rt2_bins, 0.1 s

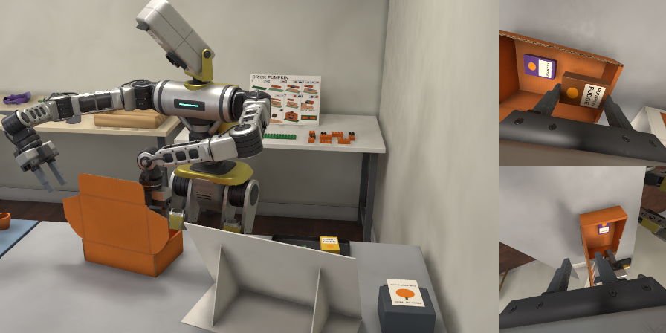R 543 -211 247, -2 54 -84, -100 -4 -1, 45. L 434 41 112, 7 2 -100, -3 100 1, 74. Base. Camera 1627 872 853, -86 -37 -36, -39 92 0

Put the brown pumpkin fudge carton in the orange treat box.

0 128 128 128 128 128 128 152 129 126 128 128 128 127 106 128 128 128
